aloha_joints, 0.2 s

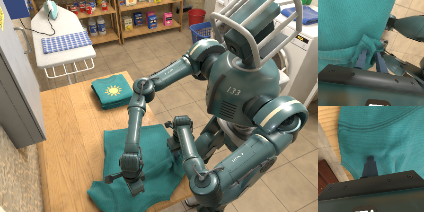R joints 81 -4 -104 56 -90 73 58, 511 55 14, 1 0 -100, 6 -100 0, 0. L joints 74 10 -102 117 -110 84 19, 261 -23 22, -2 0 -100, -100 1 2, 27. Torso joints 383. Base. Camera 622 536 928, -31 -67 -68, -91 42 0
[1.285, 0.180, -1.781, 2.036, -1.927, 1.463, 0.323, 0.25, 1.417, -0.067, -1.819, 0.983, -1.574, 1.282, 1.007, 0.00, 0.383, 0.000, 0.000, 0.000]

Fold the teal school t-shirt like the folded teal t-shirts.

[1.275, 0.180, -1.791, 2.025, -1.941, 1.453, 0.317, 0.24, 1.412, -0.069, -1.821, 0.978, -1.572, 1.282, 1.002, 0.00, 0.382, 0.000, 0.000, 0.000]
